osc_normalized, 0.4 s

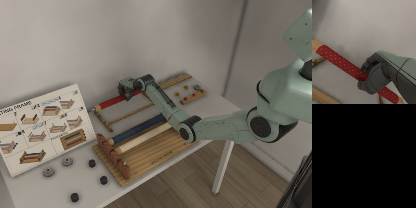R 859 -243 911, 24 -9 -97, 91 -33 26, 28, tips 19 33 148, 31 79 150, 8 80 150, -14 50 71. Base. Camera 55 718 1871, 41 -66 -63, -83 -55 4

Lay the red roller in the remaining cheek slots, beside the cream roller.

[-0.366, 0.252, 0.232, 0.008, 0.019, 0.003, 0.77, 0.000, -0.037, 0.013, 0.003, 0.023, 0.007, 0.003, 0.021, 0.007, 0.000, 0.005, -0.012, 0.000, 0.000, 0.000]
